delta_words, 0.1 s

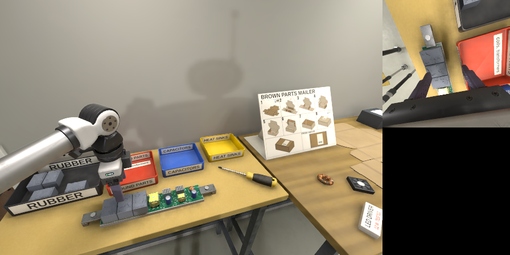R -209 403 339, 0 100 1, -28 -1 96, 73. Base. Camera 1339, 0 51 86, 100 0 0

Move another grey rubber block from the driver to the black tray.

R right 44 down 13 near 12 tipright 1
